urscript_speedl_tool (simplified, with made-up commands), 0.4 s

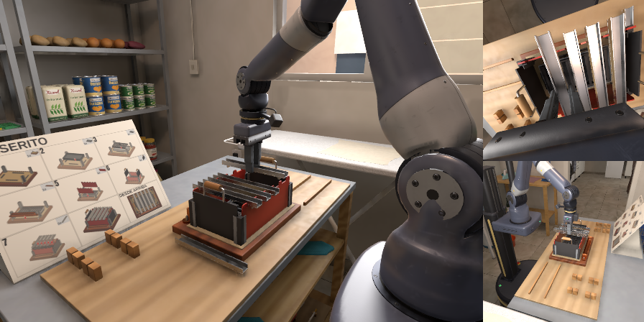R 27 262 748, -1 100 0, -58 0 -81, 22. Base. Camera 427, 0 31 95, 100 1 0

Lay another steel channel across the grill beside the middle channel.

speedl(in_tool([-0.005, -0.006, 0.042, 0.00, 0.00, 0.02]), a=5)
rq_move(254)
set_base([0.000, 0.000, 0.000])
